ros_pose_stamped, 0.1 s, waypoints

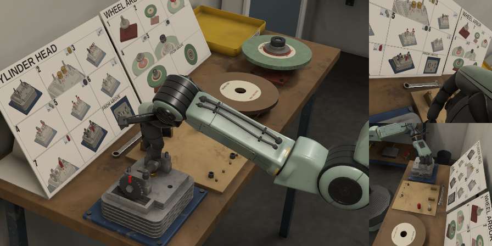R 668 161 111, 7 -4 -100, 85 -52 8, 0, tips 20 43 129, 26 69 131, 8 54 76, -13 52 67. Camera -163 904 918, 59 -60 -55, -69 -72 5
pose: {position: {x: 0.6678, y: 0.1608, z: 0.1108}, orientation: {x: 0.873, y: 0.487, z: 0.021, w: 0.032}}
gripper: {position: 0.0000}
thumb: {thumb_x: 0.0202, thumb_y: 0.0426, thumb_z: 0.1285}
index: {index_x: 0.0257, index_y: 0.0692, index_z: 0.1309}
middle: {middle_x: 0.0084, middle_y: 0.0539, middle_z: 0.0757}
ring: {ring_x: -0.0134, ring_y: 0.0522, ring_z: 0.0674}

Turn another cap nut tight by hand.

pose: {position: {x: 0.6678, y: 0.1608, z: 0.1088}, orientation: {x: 0.910, y: 0.413, z: 0.017, w: 0.032}}
gripper: {position: 0.0003}
thumb: {thumb_x: 0.0246, thumb_y: 0.0631, thumb_z: 0.1171}
index: {index_x: 0.0279, index_y: 0.0502, index_z: 0.1191}
middle: {middle_x: 0.0084, middle_y: 0.0531, middle_z: 0.0763}
ring: {ring_x: -0.0134, ring_y: 0.0523, ring_z: 0.0675}
